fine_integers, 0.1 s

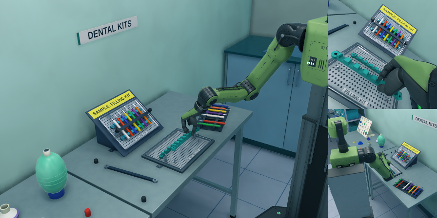R 464 -383 91, 0 13 -99, 35 -93 -12, 7, tips 15 35 124, 23 57 125, 6 57 125, -10 38 59. Base. Camera 1336 679 917, -50 -74 -45, -82 58 -4
46394,-38286,9119,-29678,-5354,-306,691,1506,3475,12413,2302,5670,12534,589,5660,12500,-984,3793,5903,0,0,0

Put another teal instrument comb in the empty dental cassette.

46112,-38221,6178,-29436,-5241,-20,0,1816,5900,11437,2097,4449,12038,526,4475,11902,-986,3785,5901,11,0,5
